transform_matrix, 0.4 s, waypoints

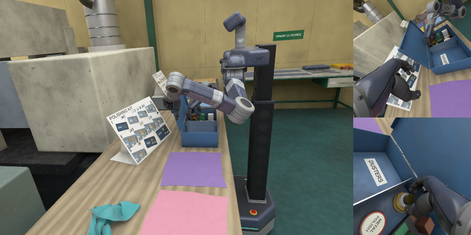R 327 13 91, 0 0 -100, 86 52 0, 42, tips 15 19 124, 24 75 125, 6 76 125, -10 40 66, -21 40 59. L 381 412 267, 6 -17 -98, -34 92 -18, 55, tips 15 -12 124, 24 -82 125, 6 -82 125, -10 -40 66, -21 -40 60. Base. Camera 193 1343 603, 18 -92 -35, -98 -17 -8
right matrix: -0.516 0.857 -0.004 0.327 0.857 0.516 0.001 0.013 0.003 -0.003 -1.000 0.091; gripper: 0.042; thumb: 0.015 0.019 0.124; index: 0.024 0.075 0.125; middle: 0.006 0.076 0.125; ring: -0.010 0.040 0.066; little: -0.021 0.040 0.059
left matrix: -0.937 -0.344 0.063 0.381 -0.350 0.922 -0.165 0.412 -0.001 -0.177 -0.984 0.267; gripper: 0.055; thumb: 0.015 -0.012 0.124; index: 0.024 -0.082 0.125; middle: 0.006 -0.082 0.125; ring: -0.010 -0.040 0.066; little: -0.021 -0.040 0.060
base: 0.000 0.000 0.000

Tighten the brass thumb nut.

right matrix: -0.893 0.449 -0.004 0.328 0.449 0.893 0.002 0.013 0.004 0.000 -1.000 0.090; gripper: 0.043; middle: 0.006 0.077 0.125; little: -0.022 0.040 0.058
left matrix: -0.937 -0.346 0.055 0.381 -0.351 0.923 -0.161 0.412 0.005 -0.170 -0.985 0.267; thumb: 0.015 -0.011 0.125; middle: 0.006 -0.081 0.125; little: -0.021 -0.039 0.060
